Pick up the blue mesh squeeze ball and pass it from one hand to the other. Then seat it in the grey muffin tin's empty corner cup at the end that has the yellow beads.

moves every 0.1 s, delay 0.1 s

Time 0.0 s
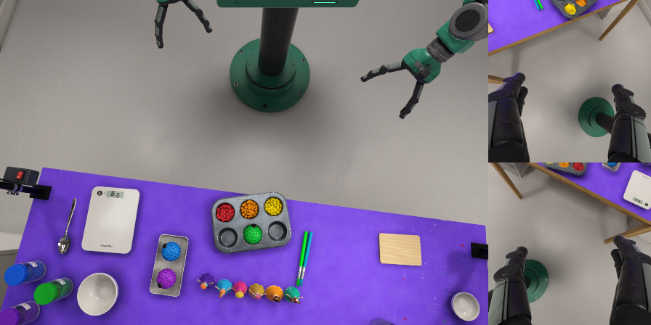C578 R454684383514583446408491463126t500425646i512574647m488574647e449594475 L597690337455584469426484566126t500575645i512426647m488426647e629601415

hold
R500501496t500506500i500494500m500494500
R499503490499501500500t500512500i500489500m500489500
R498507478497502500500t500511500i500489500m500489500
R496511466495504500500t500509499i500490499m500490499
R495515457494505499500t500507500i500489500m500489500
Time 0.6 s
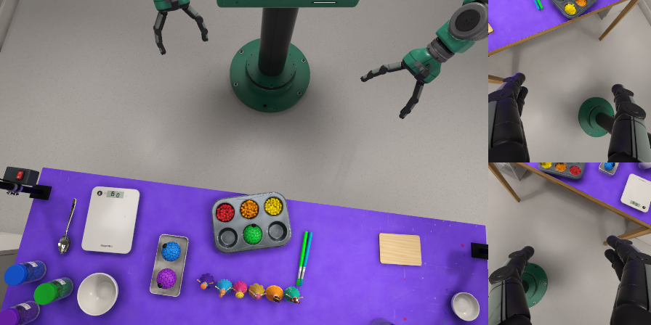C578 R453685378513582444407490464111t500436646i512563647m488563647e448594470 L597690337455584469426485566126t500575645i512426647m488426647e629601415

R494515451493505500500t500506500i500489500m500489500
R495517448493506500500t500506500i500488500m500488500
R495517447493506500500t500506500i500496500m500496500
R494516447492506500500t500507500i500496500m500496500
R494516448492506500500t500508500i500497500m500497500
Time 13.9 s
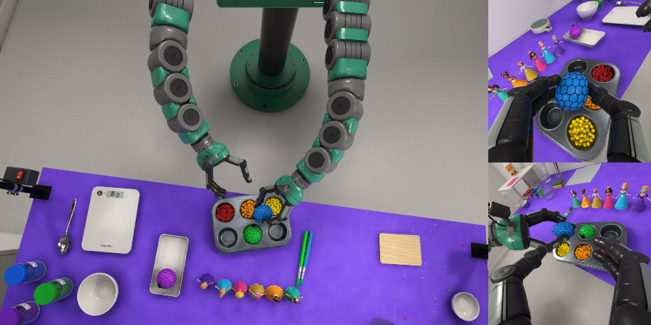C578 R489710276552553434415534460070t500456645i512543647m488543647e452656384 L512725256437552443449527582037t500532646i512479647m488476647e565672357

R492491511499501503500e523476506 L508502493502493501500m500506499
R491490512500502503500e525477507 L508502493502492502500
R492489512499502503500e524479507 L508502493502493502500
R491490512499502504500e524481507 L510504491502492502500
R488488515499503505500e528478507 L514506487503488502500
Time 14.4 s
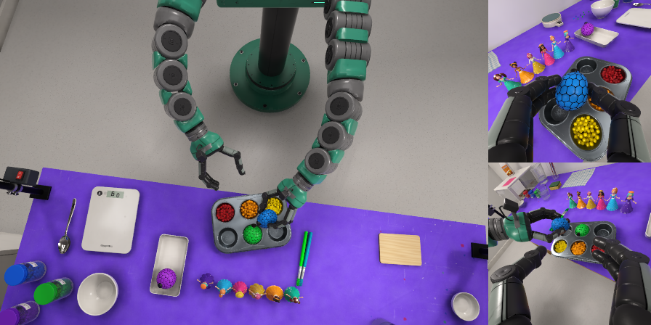C578 R484705282548554431412529462070t500456645i512543647m488543647e463645388 L515726252442552437439522576037t500532646i512480647m488476648e566672356

R488485517498503505500e529475508 L517508484504485503500
R491489514499502504500e522480506 L516512485504485503500
R495493509500501503500 L514516487503487503500t500495499
R498498504501501502500 L507515493502493502500i500502499
L503511497
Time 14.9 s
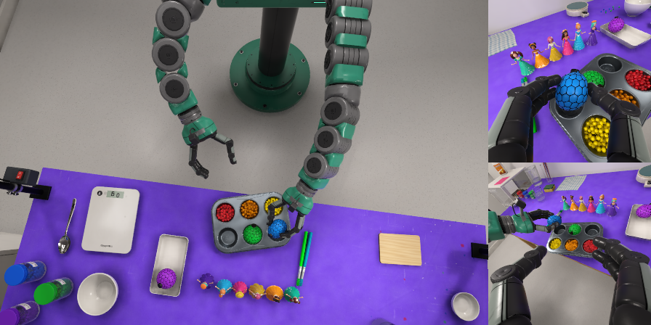C578 R478700289541555427409522465070t500456645i512543647m488543647e475635392 L524732245455554429421514560037t500532646i512480647m488476648e565675354

L501505499500499500500
Lt500494499
L500500500t500493499i500503499m500507498
hold
hold
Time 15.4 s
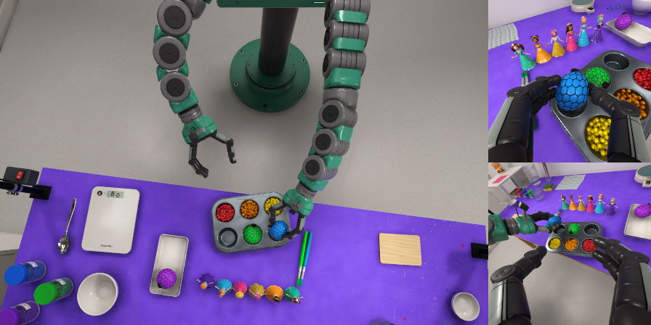C578 R478699289540556427408521466070t500456645i512543647m488543647e475635392 L525735244456554428420513558037t500532646i512480646m488476647e565678354

L501504499
L501510498t500494499
L502517498t500495499i500502500m500506499
L502521498
L501520499m500505499
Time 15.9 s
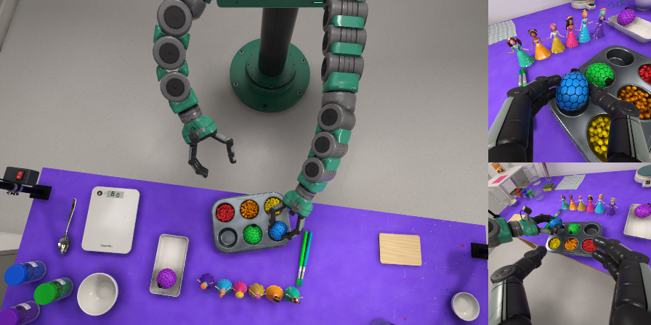C578 R478699289540556427408521466070t500456645i512543647m488543647e475635392 L525739244456554428420513558037t500532646i512480646m488476647e565682353

L499515499
L499510500t500496499
L500507500i500502500
Lm500505499
Lt500495499i500502499m500506498
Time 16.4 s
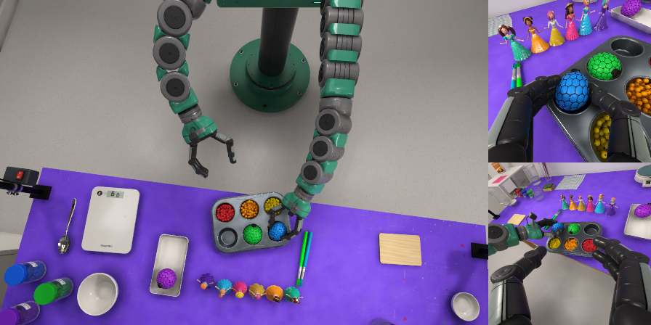C578 R478699289540556428408521466070t500456645i512543647m488543647e475635392 L525747243456554428420513558038t500533646i512479647m488475648e564689353

Lt500494499i500503499
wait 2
Lt500498499i500497500m500500499
Lt500505500i500486501m500490500
Lt500510500i500479500m500483500
Lt500510500i500482500m500485499
Li500489499
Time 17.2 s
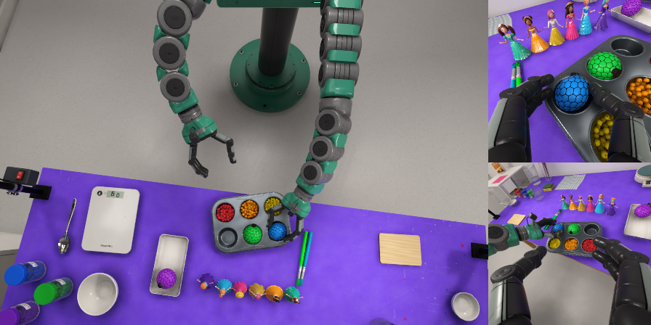C578 R478699289540556428408521466070t500456645i512543647m488543647e475635392 L525747243456554428420513558053t500538646i512469647m488467647e564689353

Lm500496499
Lt500501500m500499500
Lt500499500
L501496502
L503490504
L505480508
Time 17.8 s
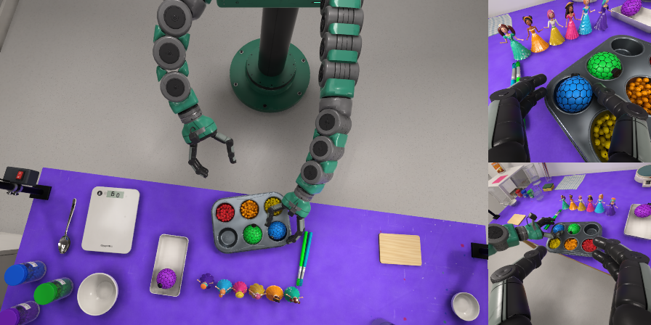C578 R478699289540556428408521466070t500456645i512543647m488543647e475635392 L526746243456554428420513558069t500544646i512458647m488457647e564688353

L507470511
L510467517
L513468521
L515470525
L516471525
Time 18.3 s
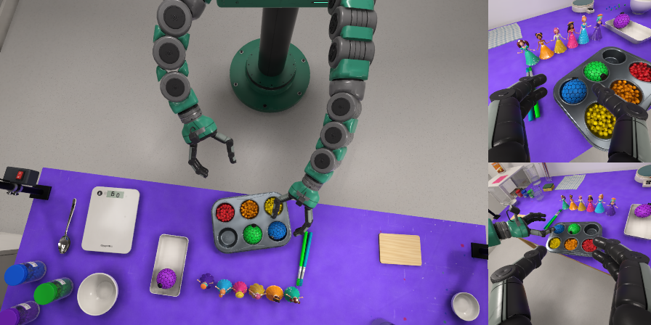C578 R478699289540556428409521466070t500456645i512543647m488543647e475635392 L530732251457554428420513558069t500543646i512458647m488457647e568669359

L514477523
L513482519
L508485514
L505493509
L502496504
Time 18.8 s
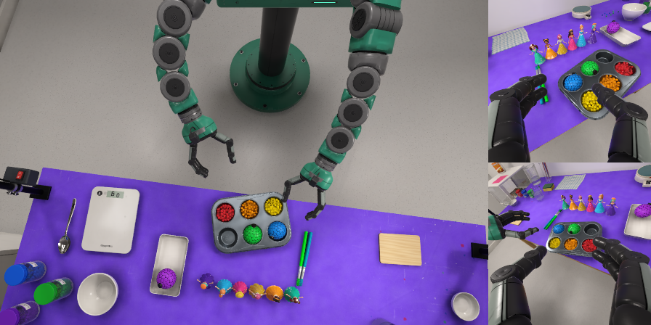C578 R478699289540556428409521466070t500456645i512543647m488543647e475635392 L536721261457553427420513558069t500543646i512458647m488457647e578653367

hold
hold
hold
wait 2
L501500499
hold
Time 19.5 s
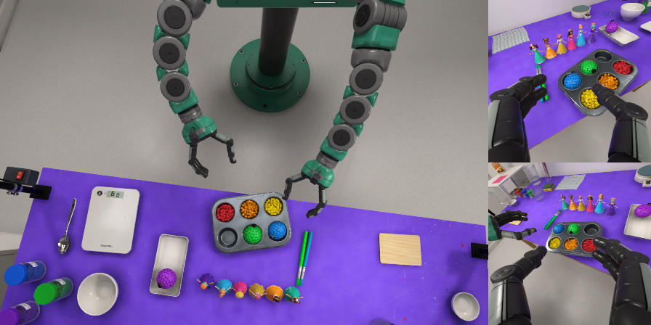C578 R478699289540556428408521466070t500456645i512543647m488543647e475635392 L537719263456554428420513558069t500543646i512458647m488457647e578651367

hold
hold
hold
hold
hold
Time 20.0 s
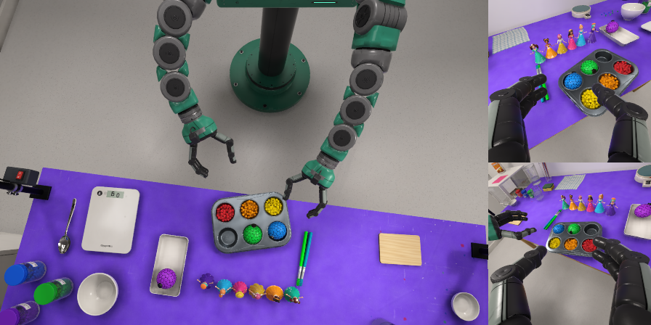C578 R478699289540556428408521466070t500456645i512543647m488543647e475635392 L537719263456554428420513558069t500543646i512458647m488457647e579651367

hold
hold
hold
hold
hold
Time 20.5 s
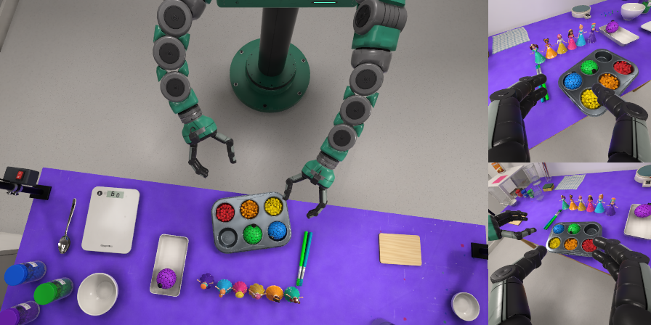C578 R478699289540556428408521466070t500456645i512543647m488543647e475635392 L537719263456554428420513558069t500543646i512458647m488457647e579651367

done
